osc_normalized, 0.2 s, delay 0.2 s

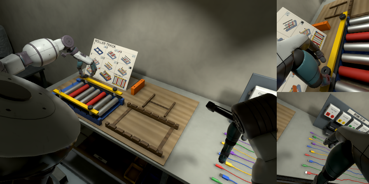R 634 -257 320, 0 0 -100, 100 0 0, 119, tips 21 -14 152, 30 130 154, 6 130 155. L 662 725 128, -1 0 -100, -79 61 1, 41, tips 24 -24 154, 30 -86 154, 6 -86 154. Base. Camera 128 -288 795, 59 55 -59, 71 -70 6

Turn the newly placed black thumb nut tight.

[0.000, 0.000, 0.000, 0.000, 0.000, 0.000, -1.00, 0.000, 0.000, 0.000, 0.000, 0.000, 0.000, 0.000, 0.000, 0.000, 0.044, -0.133, -0.001, 0.000, 0.000, 0.000, 0.42, 0.002, -0.019, -0.001, 0.000, 0.000, 0.000, 0.000, 0.000, 0.000, 0.000, 0.000, 0.000]
